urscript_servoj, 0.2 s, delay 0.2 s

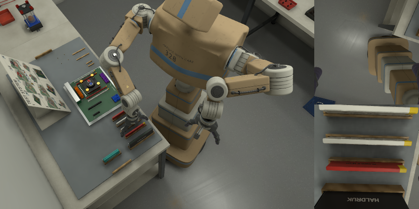R joints 93 -2 -121 74 -61 11 8, 413 -90 71, 0 0 -100, -94 35 0, 126, tips 0 -83 141, 0 82 142. L joints 144 28 -124 105 -73 42 -111, 369 256 360, 0 0 -100, 0 -100 0, 126, tips 0 75 146, 0 -74 147. Torso joints 554. Base. Camera 811 318 1388, -39 -26 -88, -54 84 0
servoj([1.6270, -0.0278, -2.1044, 1.2831, -1.0620, 0.1886, 0.1377]) # right
rq_move(0) # right
set_thumb([0.000, -0.083, 0.141]) # right
set_index([0.000, 0.082, 0.142]) # right
servoj([2.5066, 0.4822, -2.1681, 1.8308, -1.2769, 0.7392, -1.9314]) # left
rq_move(0) # left
set_thumb([0.000, 0.075, 0.146]) # left
set_index([0.000, -0.074, 0.147]) # left
set_torso([0.554])
set_base([0.000, 0.000, 0.0000])

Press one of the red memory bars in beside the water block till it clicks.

servoj([1.5560, -0.0529, -2.1401, 1.2093, -1.0231, 0.1693, 0.1050]) # right
set_index([0.000, 0.083, 0.141]) # right
